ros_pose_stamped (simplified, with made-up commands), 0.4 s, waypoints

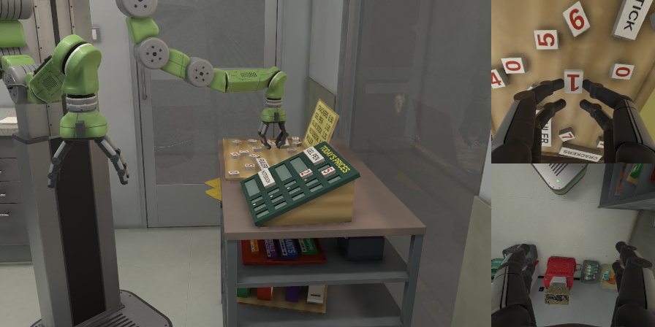R 494 -229 210, 0 0 -100, 61 80 0, 126, tips 18 -74 147, 18 74 147, -18 74 147, -18 -74 147. L 267 661 55, 0 0 -100, 56 83 0, 25, tips 18 20 147, 18 -20 147, -18 -19 147, -18 19 147. Base. Camera 1389 -689 565, -65 69 -32, 73 69 1
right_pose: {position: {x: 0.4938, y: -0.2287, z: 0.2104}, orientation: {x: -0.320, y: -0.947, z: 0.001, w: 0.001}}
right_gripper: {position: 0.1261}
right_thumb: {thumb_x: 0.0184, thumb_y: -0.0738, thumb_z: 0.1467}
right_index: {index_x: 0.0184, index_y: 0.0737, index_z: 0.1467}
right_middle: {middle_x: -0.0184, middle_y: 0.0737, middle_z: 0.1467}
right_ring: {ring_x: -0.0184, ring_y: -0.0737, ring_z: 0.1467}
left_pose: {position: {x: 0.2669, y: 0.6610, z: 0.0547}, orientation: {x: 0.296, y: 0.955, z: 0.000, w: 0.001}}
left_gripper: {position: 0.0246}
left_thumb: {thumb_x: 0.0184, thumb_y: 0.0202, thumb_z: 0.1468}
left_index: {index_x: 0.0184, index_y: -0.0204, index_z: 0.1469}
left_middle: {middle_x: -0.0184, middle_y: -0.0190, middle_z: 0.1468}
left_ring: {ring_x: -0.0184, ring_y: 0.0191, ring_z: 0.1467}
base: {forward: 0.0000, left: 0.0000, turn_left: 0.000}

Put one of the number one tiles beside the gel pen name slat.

right_pose: {position: {x: 0.4938, y: -0.2283, z: 0.2105}, orientation: {x: -0.320, y: -0.947, z: 0.001, w: 0.000}}
right_ring: {ring_x: -0.0184, ring_y: -0.0736, ring_z: 0.1467}
left_pose: {position: {x: 0.2987, y: 0.6392, z: 0.0663}, orientation: {x: 0.255, y: 0.967, z: 0.009, w: 0.007}}
left_gripper: {position: 0.0096}
left_thumb: {thumb_x: 0.0184, thumb_y: 0.0177, thumb_z: 0.1463}
left_index: {index_x: 0.0184, index_y: -0.0177, index_z: 0.1461}
left_middle: {middle_x: -0.0184, middle_y: -0.0195, middle_z: 0.1474}
left_ring: {ring_x: -0.0184, ring_y: 0.0193, ring_z: 0.1474}
